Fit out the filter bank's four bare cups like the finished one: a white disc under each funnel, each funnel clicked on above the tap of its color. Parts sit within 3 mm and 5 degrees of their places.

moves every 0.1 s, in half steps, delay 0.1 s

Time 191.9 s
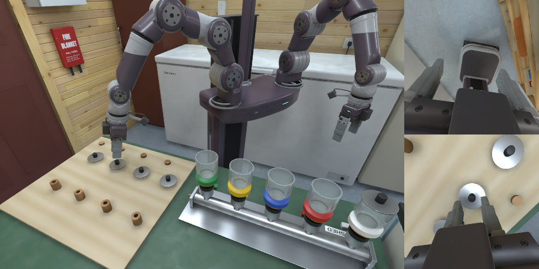C534 R420621399477597489457500590033e474513425 L635616419501600500415501447094e618502457

hold
hold
hold
R498508500
R496518500
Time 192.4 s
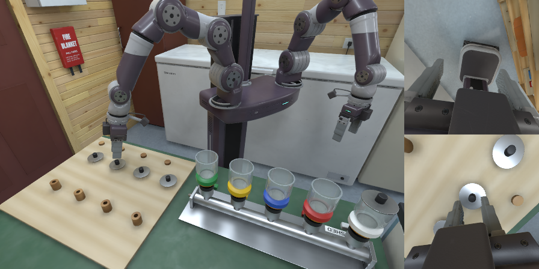C534 R420621399476597489457500590033e474513424 L635616419501600500415501447094e618502457

R494526499
R494528497
R494526497
R496522498
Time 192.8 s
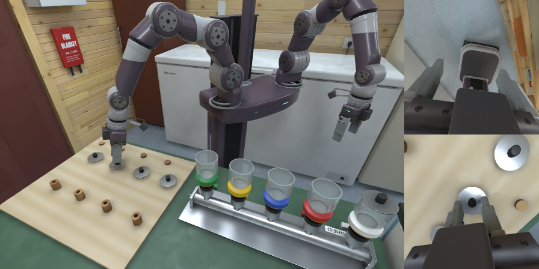C534 R418626398477597489457500590033e471516423 L634616419501600500415501447094e618502457

R498514500
R500506502
R500500502
hold
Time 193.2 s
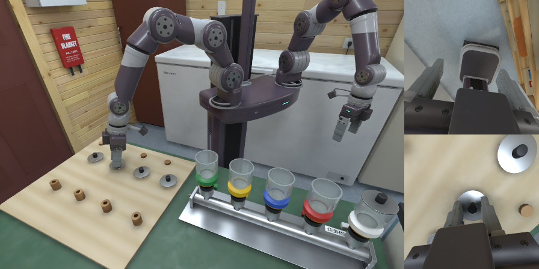C534 R418630398477597489457500590033e469519422 L635616419501600500415501447094e618502457

R502498500500500500467
hold
R500500502
hold
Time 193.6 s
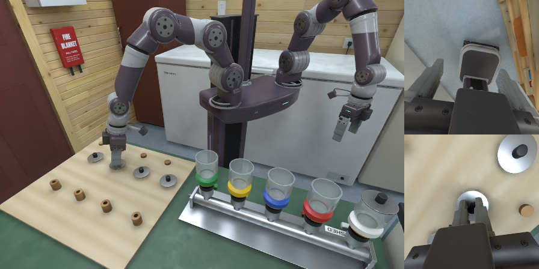C534 R418630398477597489457500590014e469519422 L635616419501600500415501447094e618502457

hold
hold
R502490500
R506478499
R521464490500494500500
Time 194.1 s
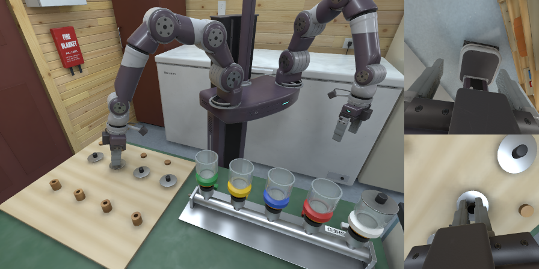C534 R418629397477597489457500590014e470518423 L634616419501600500415501447094e618502457

R542454480500488500500
R567438464500480500500
R586426453500474500500
R597420448500468498500
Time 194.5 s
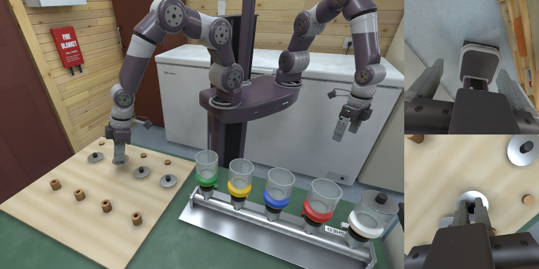C534 R428618392477596487448499585014e482508422 L634616419501600500415501447094e618502457

R603420447500466496500
R603420447500468496500
R605422445500468496500
R609424445500466496500
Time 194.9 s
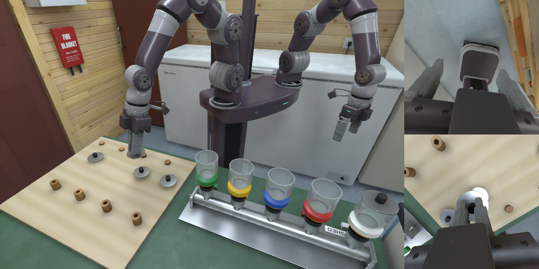C534 R449602380481597483430499571014e499497425 L635616419501600500415501447094e618502457

R611428445500464498500
R611430445498464498500
R613434448500466496500
R617438446500466496500
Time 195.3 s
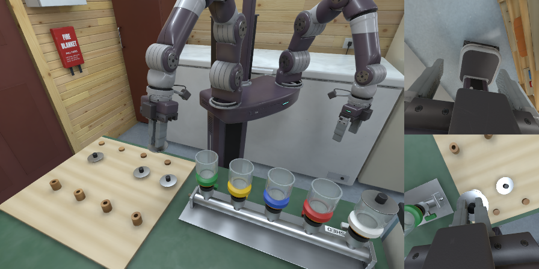C534 R472587368486597479414499552014e511492430 L635616419501600500415501447094e618502457

R619446446500464496500
R625458447500462496500
R627468445500462498500
R629482445500462498500
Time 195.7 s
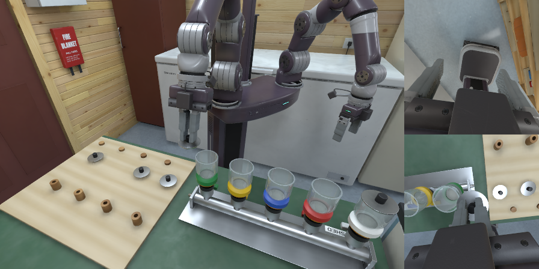C534 R497577356492597477404499528014e517491429 L635616419501600500415501447094e618502457

R631496445500462496500
R631506443498462496500
R627510443498462496500
R617508446498464498500
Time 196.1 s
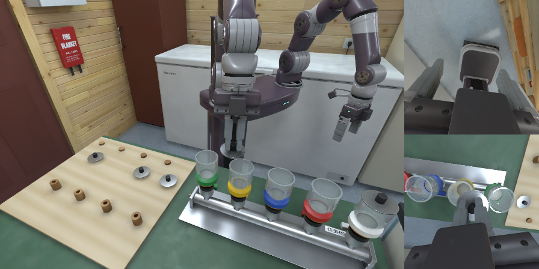C534 R524577344499597477400499501014e523493419 L635616419501600500415501447094e618502457

R603506451500468498500
R573502464500478498500
R544500480498486498500
R521498492
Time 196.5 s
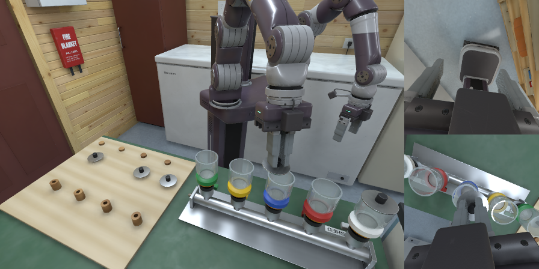C534 R543578335503598478402500482014e528497411 L635616419501600500415501447094e618502457

hold
hold
hold
R500508502
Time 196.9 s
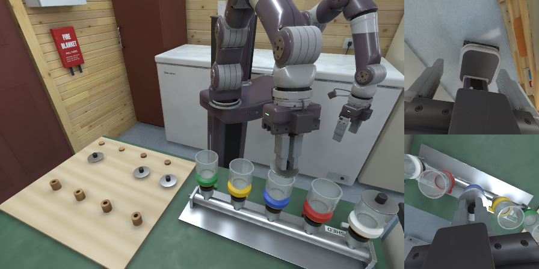C534 R544578334505597477402500480014e529497410 L635616419501600500415501447094e618502457

R498518502502500498500
R498522504
R498520504
R500516502
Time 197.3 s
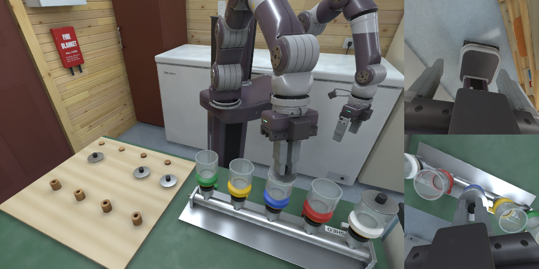C534 R544583334505597478402501480014e529499409 L635616419501600500415501447094e618502457

R500512502
hold
hold
hold
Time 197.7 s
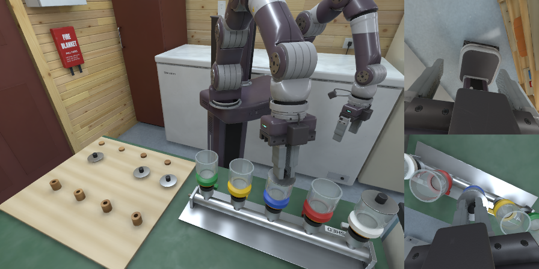C534 R544584334505597478402501480014e529499408 L635616419501600500415501447094e618502457

R500500502500500500512
hold
hold
hold
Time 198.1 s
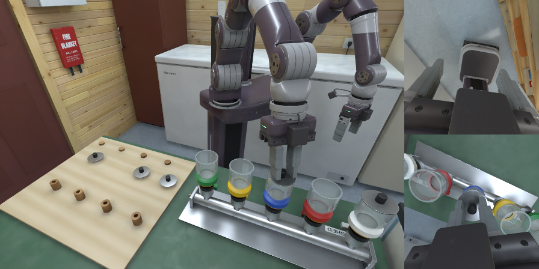C534 R544584334505597478402501480026e529499408 L635616419501600500415501447094e618502457

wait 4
R500498504
hold
hold
hold
R500482502
R496468504
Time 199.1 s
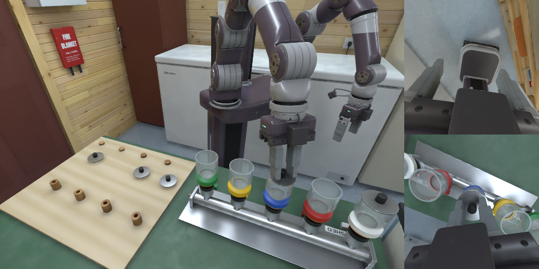C534 R544583334505597478402501480026e529499409 L635616419501600500415501447094e618502457

R483454509500504500500
R464450519500510500507
R433460534498518500500
R406476548498526500500
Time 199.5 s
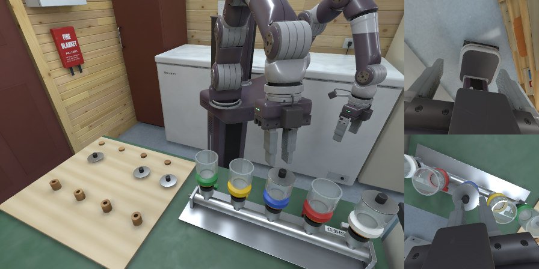C534 R536575338504597477401501487033e525495415 L635616419501600500415501447094e618502457

R387492554498532502500
R381504558498534502500
R380514560498534502500
R382522560498534502500
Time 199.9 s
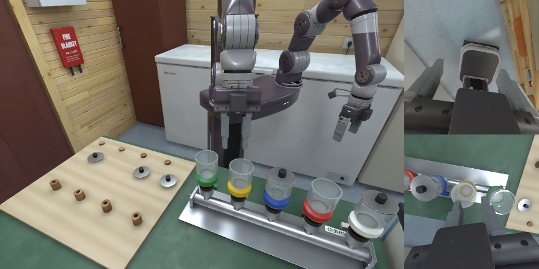C534 R515574348500597475400502508033e520492424 L635616419501600500415501447094e618502457

R382528560500534502500
R382534560500534502500
R385538558500534504500
R387542558500534504500e474500498 Le500500502
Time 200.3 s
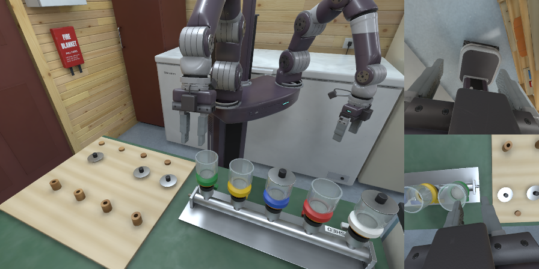C534 R491581360493596474405502532033e516491431 L635616419501600500415501447094e618502457

R387544558498534504500
R387548558498532504500
R389550559500532504500
R389548559499534506500
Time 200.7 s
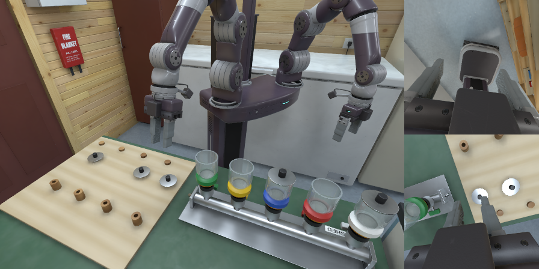C534 R467591372487596475415502553033e509492430 L635616419501600500415501447094e618502457

R386548560499534506500
R386546560499532506500
R386548560500532504500
R387546558498534504500
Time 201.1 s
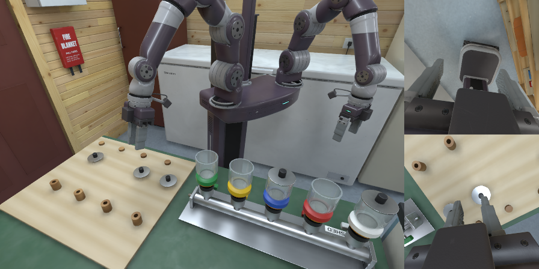C534 R440602385479595479432501573033e493499427 L635616419501600500415501447094e618502457

R386546560499534506500
R386544560499534506500
R388542561499534506500
R388542561499534506500
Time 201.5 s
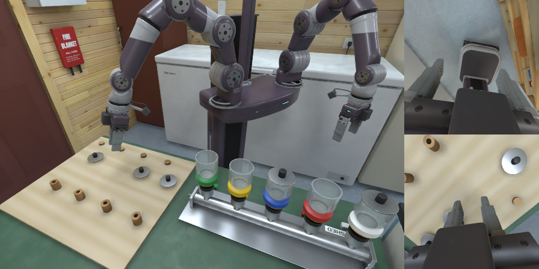C534 R419611396473595483449501586033e481505427 L635616419501600500415501447094e618502457

R395538555499530506500
R407534550500526504500
R432522538500520504500
R458514524500514504500
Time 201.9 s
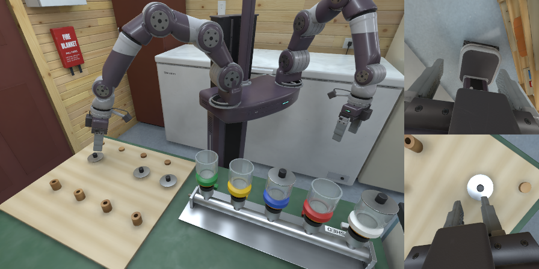C534 R398619408469594489469501595033e465518430 L634615419501600500415501447094e618502457

R479504512
hold
hold
R502500500
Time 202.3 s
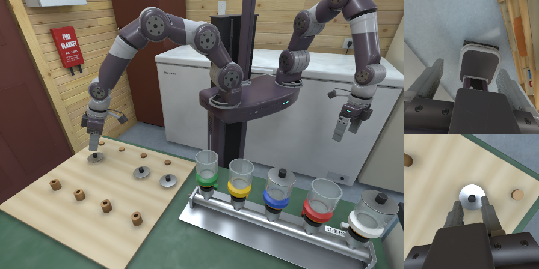C534 R395620409467594490472501596033e463519430 L635616419501600500415501447094e618502457

hold
hold
R502498500
R502498498
hold
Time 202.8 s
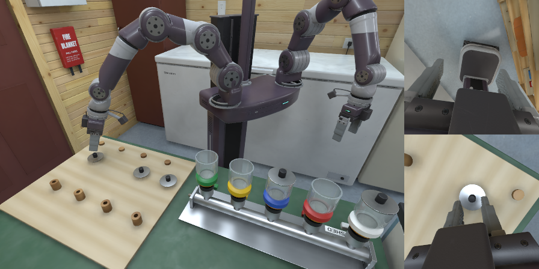C534 R395620409467594490472500596033e463519430 L634616419501600500415501447094e618502457

hold
hold
R498508502
R496518500
R492526499
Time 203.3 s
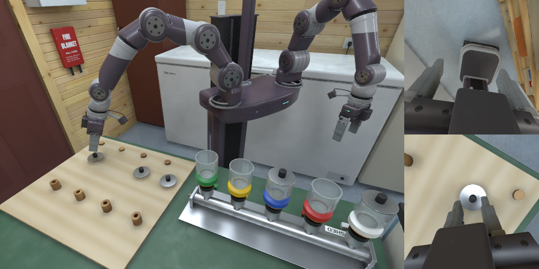C534 R395621409467594490472500596033e463520430 L635616419501600500415501447094e618502457

R490530499
R492528499
R494522499
R496512500
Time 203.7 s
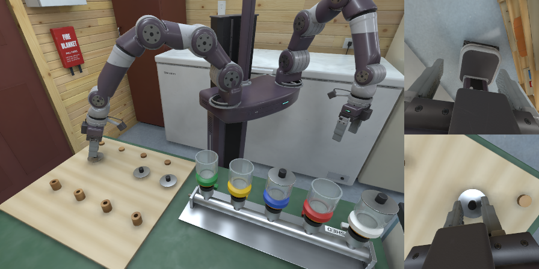C534 R392628409467594490472501596033e459526429 L634615419501600500415501447094e618502457

R498506500
hold
hold
R502498500500502500467
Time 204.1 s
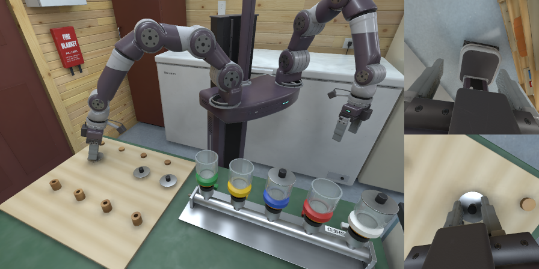C534 R392630408467594490472501596033e458527428 L635616419501600500415501447094e618502457

hold
R500500500500500500500
hold
R502498502
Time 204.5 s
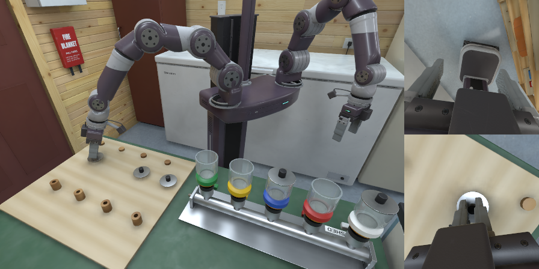C534 R392630408467594490472500596014e458527428 L635616419501600500415501447094e618502457

hold
hold
R502484500
R508464499500498500500
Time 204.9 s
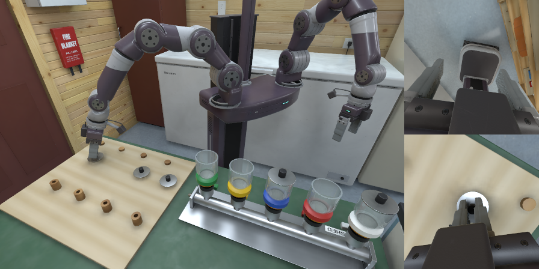C534 R392629408467594490472500596014e459526428 L634616419501600500415501447094e618502457

R529440486500492500500
R558426475500484500500
R586422461500476500500
R605428451500472498500
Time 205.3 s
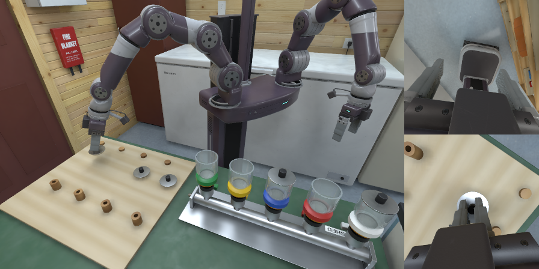C534 R400617404467594487465500594014e465518428 L634615420501600500415501447094e618502457

R615438446500468496500
R617444446500468496500
R619448446500466496500
R621450444500466498500
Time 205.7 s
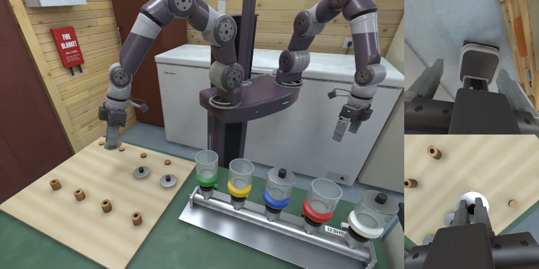C534 R426603391472594480442500582014e487501428 L635616419501600500415501447094e618502457

R621452444500468498500
R621452444500468496500
R621452444500466496500
R623452444500466496500
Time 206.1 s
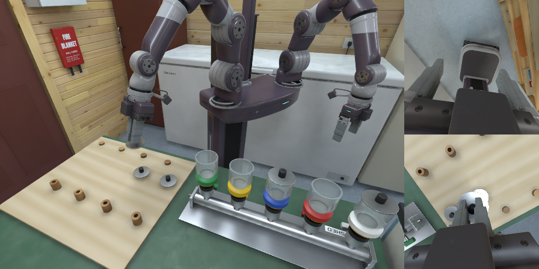C534 R448594381476594476427499568014e499495429 L635616419501600500415501447094e618502457

R623452444500466498500
R623454444500466498500
R625456445500466496500
R623456444500466496500
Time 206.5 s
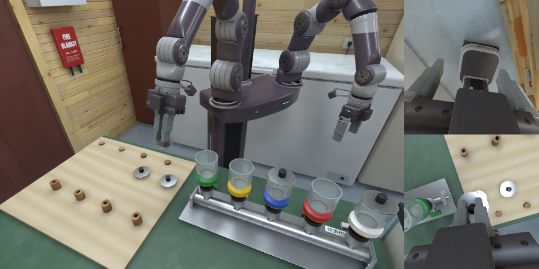C534 R474585369482594472413498549014e512491433 L635616419501600500415501447094e618502457

R623456442498466496500
R625458443498466496500
R627464443500466496500
R625466443500464498500
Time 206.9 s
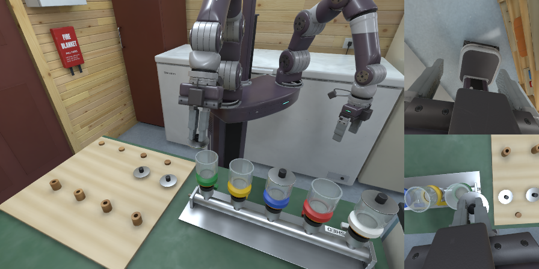C534 R503575355491595469403499524014e519489433 L635616419501600500415501447094e618502457

R627472443500464498500
R629478443500466496500
R629486443500466496500
R630494441498464498500
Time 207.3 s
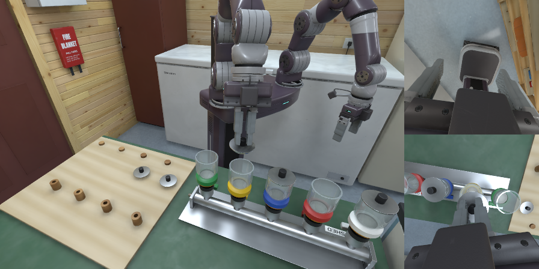C534 R526571344498595469400499503014e522490427 L635616419501600500415501447094e618502457

R630506441498464498500
R625516445500466498500
R615526450498468498500
R600530456498472498500
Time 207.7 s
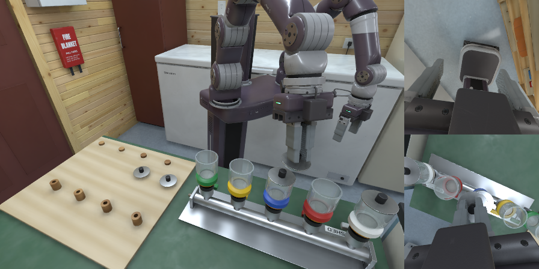C534 R555574330506595470403499476014e532497410 L635616419501600500415501447094e618502457

R571522468498480498500
R544514482498488498500
R521506494
hold
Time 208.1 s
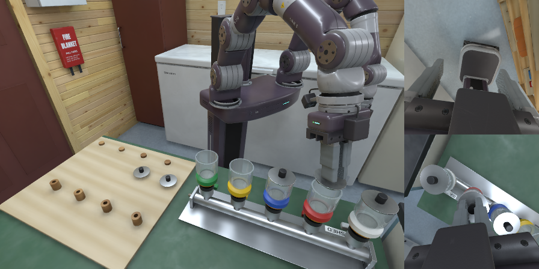C534 R565578325510595471406499466014e537501404 L635616419501600500415501447094e618502457

hold
hold
R500498500
hold
R498504502
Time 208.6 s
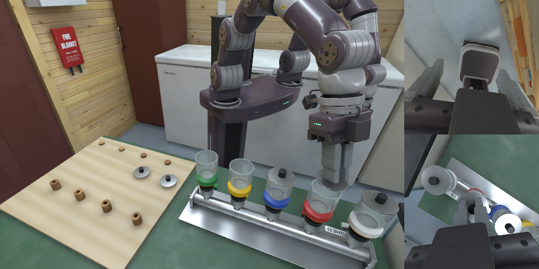C534 R566578325510595470406500466014e537502404 L635616419501600500415501447094e618502457

R498514504500500498500
R498520504
R498520502500500498500
R500516502
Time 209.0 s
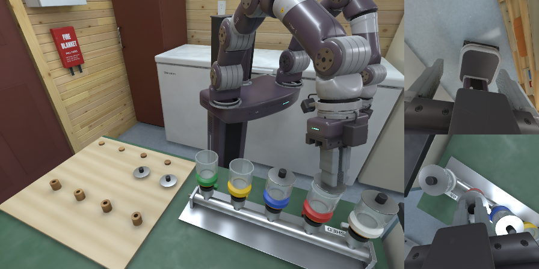C534 R565581325511595470406500466014e537502403 L635616419501600500415501447094e618502457

R500514502
R500510502
hold
R500500504
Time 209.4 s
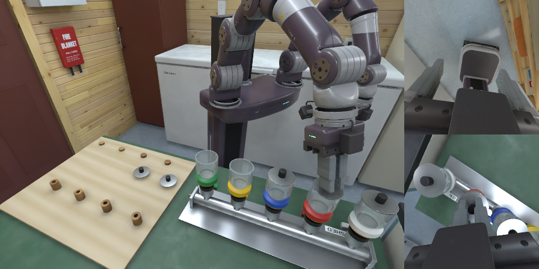C534 R565584324512595470406501466014e537503402 L635616419501600500415501447094e618502457

hold
hold
R500500502502500500512
hold
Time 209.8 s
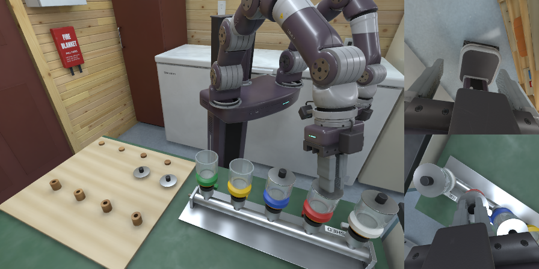C534 R565584325512595470406501466014e537503402 L635616419501600500415501447094e618502457

hold
hold
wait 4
R498496504
hold
